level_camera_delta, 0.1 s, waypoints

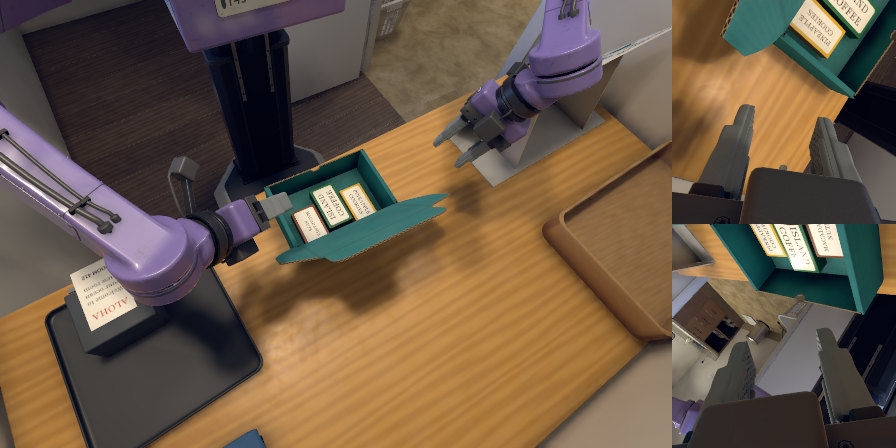R -69 502 256, 45 63 63, -75 65 -11, 48. L 243 510 393, -40 92 0, -76 -33 57, 44. Base. Camera 713, 6 90 42, 100 -7 0

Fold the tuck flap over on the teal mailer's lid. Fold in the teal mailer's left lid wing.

R515492469545531522495 L522504436496524537500 B500500500
